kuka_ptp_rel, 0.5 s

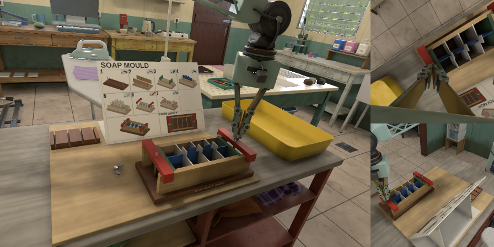R joints 16 66 39 0 76 112, 1065 -297 149, 0 0 -100, -79 62 0, 3. Torso joints 155. Camera 562 -785 484, 46 77 -45, 88 -46 13

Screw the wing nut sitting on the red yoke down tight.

PTP_REL {A1 0.02, A2 0.21, A3 -0.48, A4 0.03, A5 0.38, A6 28.46}
GRIP(12.8)
